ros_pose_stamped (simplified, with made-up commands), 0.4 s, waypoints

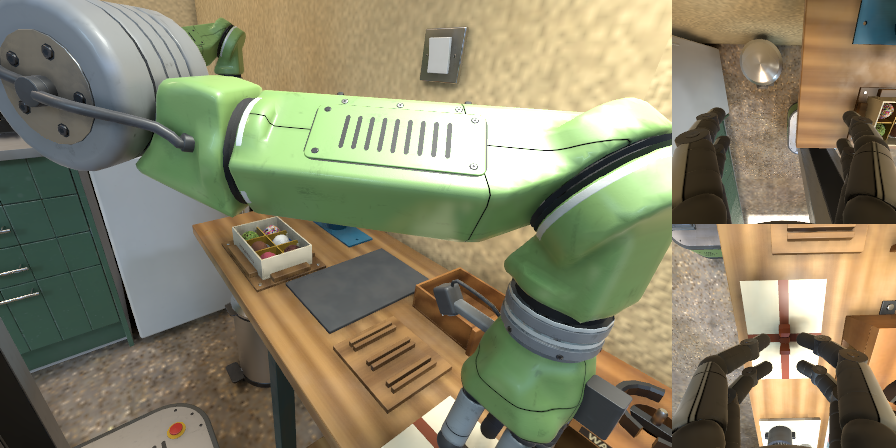R 382 -522 75, 0 0 -100, 100 0 0, 29, tips 18 -23 147, 18 22 147, -18 23 147, -18 -22 147. L 445 276 158, 0 0 -100, 0 -100 0, 126, tips 18 74 147, 18 -74 147, -18 -74 147, -18 74 147. Base. Camera 161 -583 388, 51 73 -45, 83 -56 3
right_pose: {position: {x: 0.3823, y: -0.5223, z: 0.0746}, orientation: {x: 0.706, y: 0.708, z: 0.001, w: 0.001}}
right_gripper: {position: 0.0287}
right_thumb: {thumb_x: 0.0182, thumb_y: -0.0225, thumb_z: 0.1467}
right_index: {index_x: 0.0184, index_y: 0.0221, index_z: 0.1467}
right_middle: {middle_x: -0.0184, middle_y: 0.0227, middle_z: 0.1469}
right_ring: {ring_x: -0.0184, ring_y: -0.0223, ring_z: 0.1465}
left_pose: {position: {x: 0.4446, y: 0.2763, z: 0.1575}, orientation: {x: 1.000, y: 0.000, z: 0.001, w: 0.002}}
left_gripper: {position: 0.1261}
left_thumb: {thumb_x: 0.0184, thumb_y: 0.0740, thumb_z: 0.1466}
left_index: {index_x: 0.0184, index_y: -0.0741, index_z: 0.1465}
left_middle: {middle_x: -0.0184, middle_y: -0.0741, middle_z: 0.1465}
left_ring: {ring_x: -0.0184, ring_y: 0.0741, ring_z: 0.1465}
base: {forward: 0.0000, left: 0.0000, turn_left: 0.000}

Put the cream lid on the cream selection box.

right_pose: {position: {x: 0.3833, y: -0.5230, z: 0.0709}, orientation: {x: 0.706, y: 0.708, z: 0.001, w: 0.001}}
right_gripper: {position: 0.0288}
right_thumb: {thumb_x: 0.0182, thumb_y: -0.0226, thumb_z: 0.1467}
right_index: {index_x: 0.0184, index_y: 0.0223, index_z: 0.1466}
right_middle: {middle_x: -0.0184, middle_y: 0.0230, middle_z: 0.1470}
right_ring: {ring_x: -0.0184, ring_y: -0.0222, ring_z: 0.1465}
left_pose: {position: {x: 0.4446, y: 0.2762, z: 0.1575}, orientation: {x: 1.000, y: 0.000, z: 0.001, w: 0.003}}
base: {forward: 0.0001, left: 0.0000, turn_left: 0.000}
